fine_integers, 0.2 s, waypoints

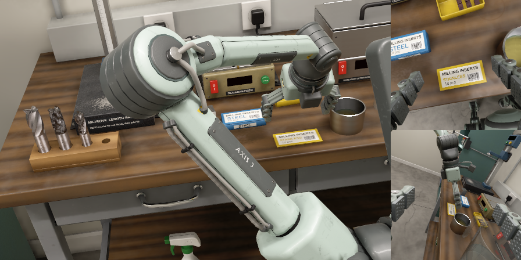R 391 -120 221, 13 99 -7, 98 -11 19, 116. L 495 163 64, 53 0 -85, -1 -100 0, 105. Camera -320 373 627, 82 0 -58, -8 -99 -11
39103,-12023,22080,-12677,-13472,-13961,11600,49462,16293,6406,-30186,171,-8655,10485

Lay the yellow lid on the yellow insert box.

39100,-12028,22068,-12676,-13472,-13964,11600,49353,16170,5193,-30189,186,-8650,10486
